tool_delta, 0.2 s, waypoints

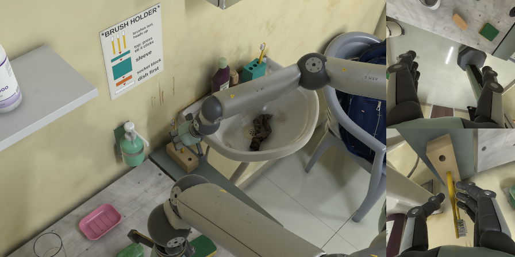R -16 1142 956, -30 85 43, -89 -8 -46, 20, tips 0 -20 145, 23 18 147, 0 18 147, -23 18 146. L -31 921 381, 0 100 0, 53 0 85, 126, tips 0 76 145, 23 -74 147, 0 -74 147, -23 -74 147. Base. Camera 1259, 1 75 66, 100 -1 0

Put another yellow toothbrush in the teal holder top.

R500500500500500500490t500505500i500494500m500494500r500496501 L500500500500500500500 B500500500
